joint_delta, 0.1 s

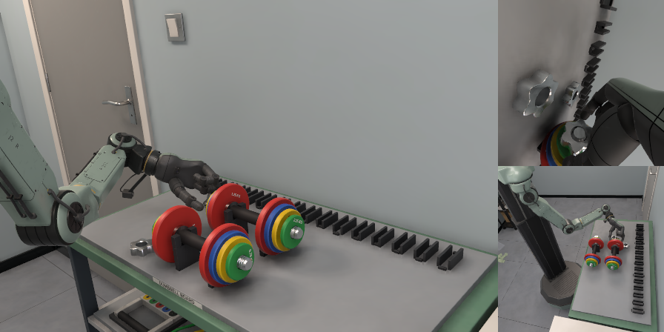R joints -72 21 79 -65 -93 -3, 444 401 85, 50 -77 -40, 78 60 -18, 45, tips 18 13 149, 20 100 150, 8 53 85, -13 49 76. Torso joints 668. Base. Camera 387 -696 554, 13 93 -33, 98 -17 -8

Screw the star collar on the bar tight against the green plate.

R510520488536477448498t501500501i499499501m500499503r500499503 B500500500
